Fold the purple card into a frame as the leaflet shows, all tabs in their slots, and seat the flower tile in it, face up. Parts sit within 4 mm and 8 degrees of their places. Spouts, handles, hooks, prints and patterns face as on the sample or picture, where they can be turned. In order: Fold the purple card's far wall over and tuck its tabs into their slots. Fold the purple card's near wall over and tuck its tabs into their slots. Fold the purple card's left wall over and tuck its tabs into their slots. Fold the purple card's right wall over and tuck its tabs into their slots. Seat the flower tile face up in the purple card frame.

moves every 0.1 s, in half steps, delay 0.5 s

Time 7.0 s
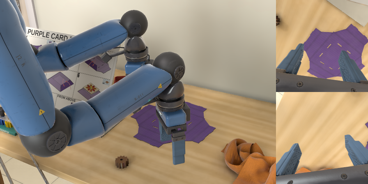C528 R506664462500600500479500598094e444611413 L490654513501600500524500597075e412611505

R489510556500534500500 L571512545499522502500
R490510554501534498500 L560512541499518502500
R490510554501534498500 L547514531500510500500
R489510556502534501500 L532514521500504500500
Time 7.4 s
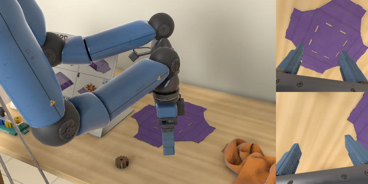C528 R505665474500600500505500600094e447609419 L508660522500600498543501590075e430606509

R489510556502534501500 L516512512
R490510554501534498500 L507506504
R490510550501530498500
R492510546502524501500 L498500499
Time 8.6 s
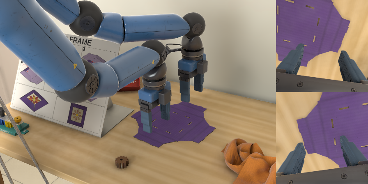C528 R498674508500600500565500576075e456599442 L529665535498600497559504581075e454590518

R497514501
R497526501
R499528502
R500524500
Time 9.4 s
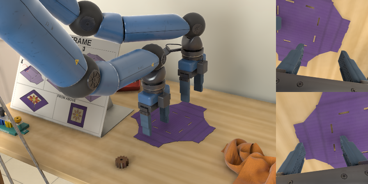C528 R498678509500600500565500576075e457597444 L529665535498600497559504581075e454590518

R495504460498496499500
R494504450500494500500 L499500497
R492504445500496500500 L496504491
R491504442500496500500 L492508482
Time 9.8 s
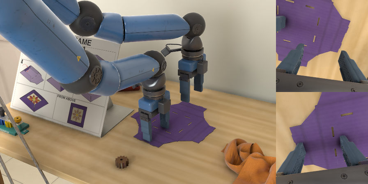C528 R498682509500600500565500576075e458596446 L529665535498600497559504581075e454590518

R493504443500494500500 L488512472
R494504446 L485516466
R493504455500496500500 L483518465
R493504459 L483518465
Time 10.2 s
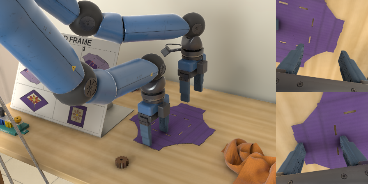C528 R497682503500600500563500578075e454601439 L528665535498600497559504581075e454590518

R495502468497498501500 L485516471
R497502477497498501500 L487512474
R498494487 L490508481
R498484492 L494508487
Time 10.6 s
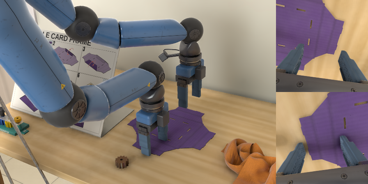C528 R496682491500600501560499580075e449607428 L526668530498600497559504581075e451593515

R493468489501500498500 L497504494
R486458480504500498500
R482462476504500498500
R483474477
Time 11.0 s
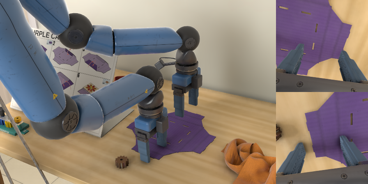C528 R495682485501600501559499581075e446609423 L523671523498600497559503581075e447597512

R490488485501500498500
L500500500
hold
hold
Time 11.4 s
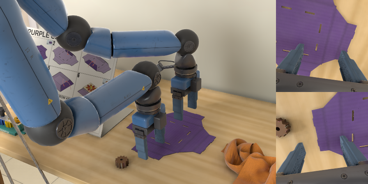C528 R493676482501600502559498581075e443610418 L522673521498600497559504581075e446597511

L496518500502500497500
L493534501505500496500
L494538499504502498500
L498536499504502498500
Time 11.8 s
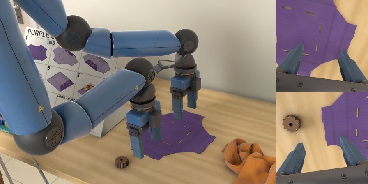C528 R491673478503600503559496581075e440612414 L522672521498600497559504581075e446597511

L500530500
L500520500
L498510492
L496510484
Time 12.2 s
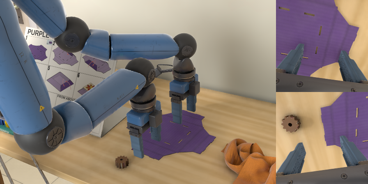C528 R491673479503600503559496581075e440611414 L521676521499600499559501581075e444598511

L495510472500498500500
L494510467
L494510467
L493510468
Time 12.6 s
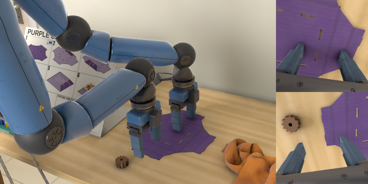C528 R491672479503600503559496581075e440611414 L521682521500600500560500580075e446597510

L493510475
L494510483
L494510490
hold
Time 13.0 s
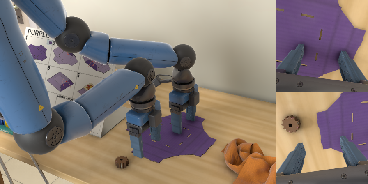C528 R491673479503600503559496581075e440611414 L520682517500600500559500581075e445598509

R500500500
hold
L498508496
L497498498500498500500
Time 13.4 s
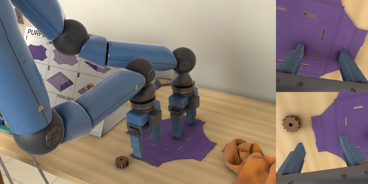C528 R491672479503600503559496581075e440611414 L520682512500600500559500580074e444599507

R502502501 L499488502
R502510508 L508478518500500500500
R504518514500502500500 L512478535497502501500
R504526514500504500500 L515490543496502502500
R503530511500504500500 L515504543496502502500
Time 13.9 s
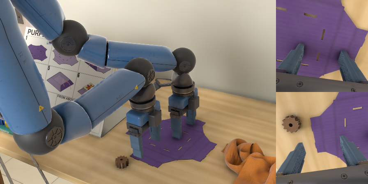C528 R491673479503600503559496581075e440611414 L519682511500600500559500581075e444599506

R503528506 L512512532
R501522503 L506516517
R498516499 L501516505
R498512499 L500510500
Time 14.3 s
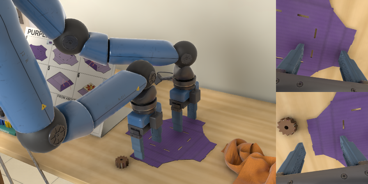C528 R492676480503600503560496580075e441611416 L521678516499600499560502580075e444598508

L498506499
R500504500
hold
hold
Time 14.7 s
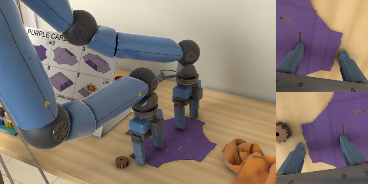C528 R492681482503600503561496580075e442611418 L523682522498600497560503580075e450594512

R502504504 L496502495499502502500
R505504507500502500500 L492502493
R507508508499502502500 L493504492
R505510507499500502500 L493504492
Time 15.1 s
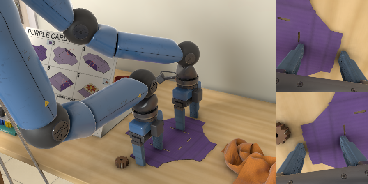C528 R492682482503600503560496580075e442610418 L523682522499600498560503580075e451593512

R501512503 L493502492
R501512503499500502500 L493502489
L491496488
L492492491
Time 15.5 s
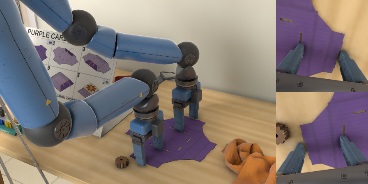C528 R492682482501600502561498579075e443610419 L522682521498600498561502579075e450594512

L498496499
L504504505
L506510506
L503512502
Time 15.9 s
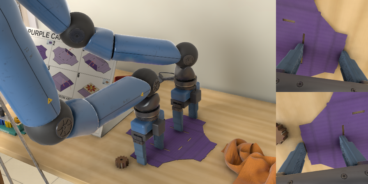C528 R493682483501600501561498579073e444610420 L522682521499600499561501579077e449595511

L496508495
L491502488
L489496487
L489492487
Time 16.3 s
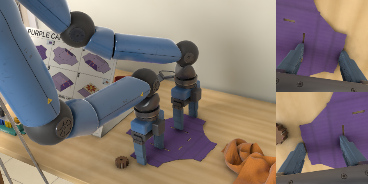C528 R493682483501600502561498579074e444610420 L522681521499600498561503579075e449595511

L489492487
L487492486
L487492483
L485494482
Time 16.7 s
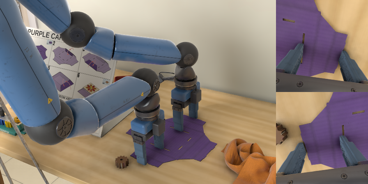C528 R493682483501600501561498579074e444610420 L522682521499600499561502579077e449595511

L482496478
L485498482
L487502483
L488504484
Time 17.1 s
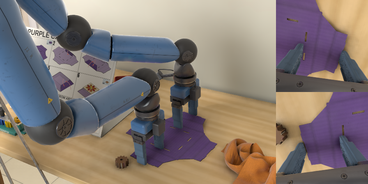C528 R493682483501600501561498579074e444610420 L522679520500600499561501579077e446597510

L488510484
L488514484
L491516488
L498514496499500502461
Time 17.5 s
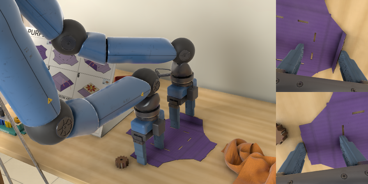C528 R493682483501600502561498579074e444610420 L519677517499600498561502579075e443599509

L514504520
L532494541
L534496542497500501500
L523504529496500502500
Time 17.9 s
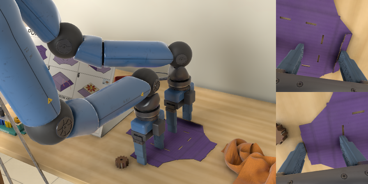C528 R493682483501600502561498579074e444610420 L516679513499600498561503579075e440601508

L512510516496500502500
L506512506496500502500
L503510502
hold
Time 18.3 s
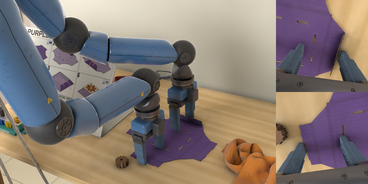C528 R493682483501600502561498579074e444610420 L520679518498600497561504579067e444598509

L502502501
hold
hold
hold
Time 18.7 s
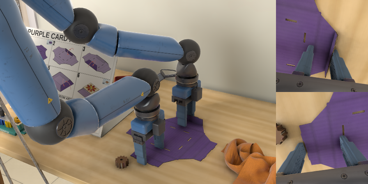C528 R493682483501600502561498579074e444610420 L522681521496600494561507579036e451593512

L502502501
L503504502
hold
hold
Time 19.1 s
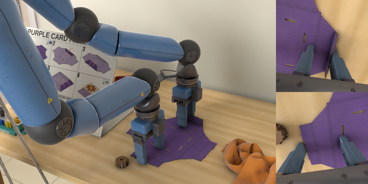C528 R493682483501600502561498579075e444610420 L522681521496600494561507579036e452593513

hold
L502504501
L502508501
L498506499
L494502494
L494498494
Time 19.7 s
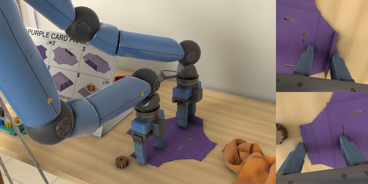C528 R493682483501600502561498579075e444610420 L522682521496600494561507579036e452592513

L496492495
L494488494
L493484492
L491480488496500502500
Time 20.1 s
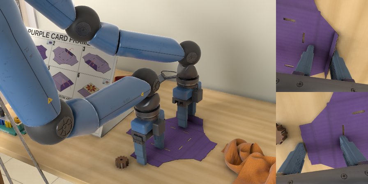C528 R493682483501600502561498579075e444610420 L522682521496600495561507579036e452592513

L488478484495500504496
L484482479491500508500
L482486476487500511500
L479496472483500513500
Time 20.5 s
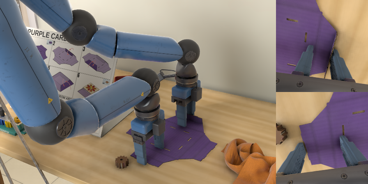C528 R493682483501600502561498579075e444610420 L522680520497600495561506579037e450594512

L481504473483500513500
L482514476483500513496
L484522479483500513500
L490524490489500507496
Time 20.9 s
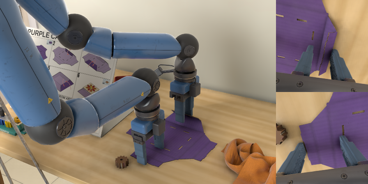C528 R493682483501600501561498579074e444610420 L520675518494600492560510579037e447596511

L498522499497500501500
L501512503500500500496
L500504500
L500500500500500500496
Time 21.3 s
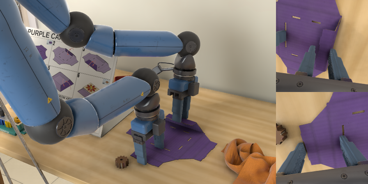C528 R493682483501600501561498579074e444610420 L516673513486597482559523577029e449595512

L502502501
L505504507
L511506513
L513508514
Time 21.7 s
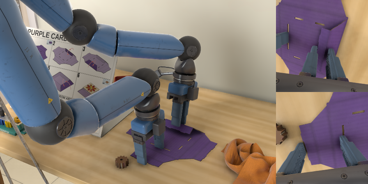C528 R493682483501600502561498579074e444610420 L515676512483596478558527577021e450594512

L509508512
L505506507
hold
hold
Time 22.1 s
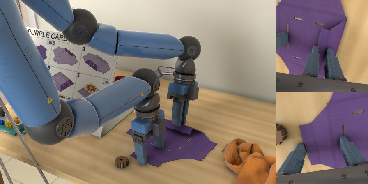C528 R493682483501600502561498579074e444610420 L515676512484596479558527577017e451593513

L502502501500500500496
hold
hold
hold
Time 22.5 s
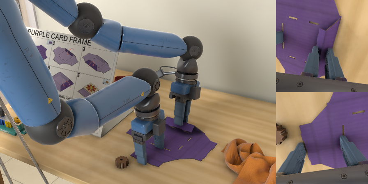C528 R493682483501600502561498579074e444610420 L517677514483596478558527577018e455590514

L500504500500500500496
hold
L498502499499500502497
hold
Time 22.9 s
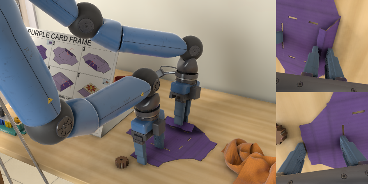C528 R493682483501600502561498579074e444610420 L517677514484596478558527577017e455590514

L499502497500500500500
L499504497507500495500
L498506496513500489497
L497506494517500487500
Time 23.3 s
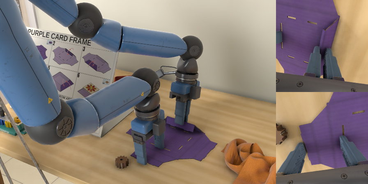C528 R493682483501600502561498579074e444610420 L517677515484596479559526577012e454590514

L495508493517500487500
L495510493512500491500
L495512493
L495514493
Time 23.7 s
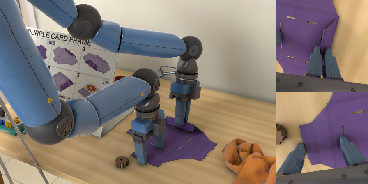C528 R493682483501600502561498579074e444610420 L517677515486597481559523577010e452592513

L495516493
L493520492
L495522493
L495526493501500498500
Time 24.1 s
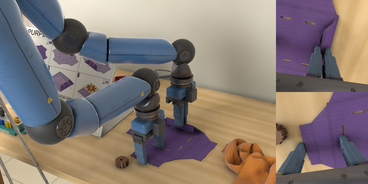C528 R493682483501600501561498579074e444610420 L517678514496600494561507579009e443599509

L497530494507500495500
L496532495512500491500
L498534496509500492500
L498532496493500505500
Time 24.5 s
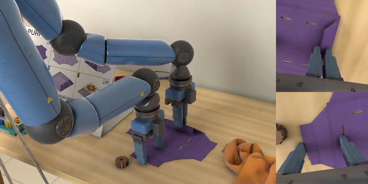C528 R493682483501600501561498579074e444610420 L517678514496600495561506579010e442599508

R500510500499500502500 L499530497476500518500
R498506499502500501500 L499522497479500516500
R497500498503500499500 L500516500
R498500496 L498514499
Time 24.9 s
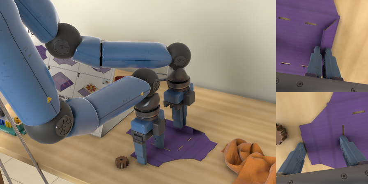C528 R493682483502600501561498579074e444610421 L517679514502600503561497579010e439602507

L498514499498500499506
hold
hold
hold
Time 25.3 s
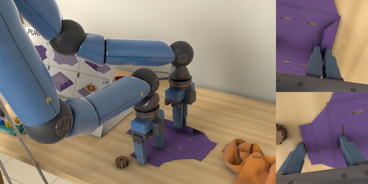C528 R493682483502600502561497579074e444610420 L517679514496600495561506579010e443599508

hold
hold
hold
hold
